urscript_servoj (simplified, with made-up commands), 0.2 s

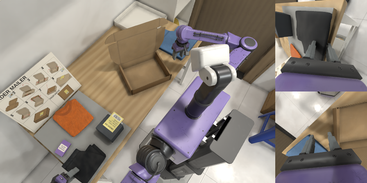R joints 87 103 96 132 -50 -113 92, 339 -404 910, 0 0 -100, 44 90 0, 45. L joints 125 96 33 74 -16 -101 4, 358 533 788, 4 -67 -74, -5 74 -67, 37. Torso joints 684. Base. Camera 50 340 1867, 30 -34 -89, -77 -64 -1
right: servoj([1.5262, 1.8056, 1.6744, 2.2969, -0.8762, -1.9708, 1.5997])
right: rq_move(134)
left: servoj([2.1802, 1.6811, 0.5675, 1.2945, -0.2716, -1.7693, 0.0640])
left: rq_move(155)
set_torso([0.684])
set_base([0.000, 0.000, 0.0000])

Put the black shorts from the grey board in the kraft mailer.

right: servoj([1.5267, 1.8081, 1.6749, 2.2980, -0.8751, -1.9714, 1.5986])
left: servoj([2.1907, 1.6660, 0.5630, 1.2448, -0.1876, -1.8440, 0.0725])
left: rq_move(183)
